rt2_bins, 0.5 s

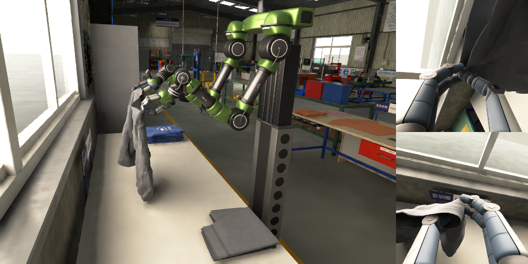R 705 -187 531, 91 0 -42, 12 -96 26, 0, tips 0 -4 145, 12 5 148, -12 4 146. L 691 145 493, 92 0 -40, -38 -28 -88, 0, tips 0 2 140, 12 -4 143, -12 -6 144. Base. Camera 813 1371 746, -29 -91 -28, -96 29 3

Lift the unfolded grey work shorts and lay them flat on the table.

0 128 131 117 142 136 122 255 128 128 128 128 128 128 128 128 128 134 135 138 141 126 123 255 128 128 128 128 128 128 128 128 128 128 128 128
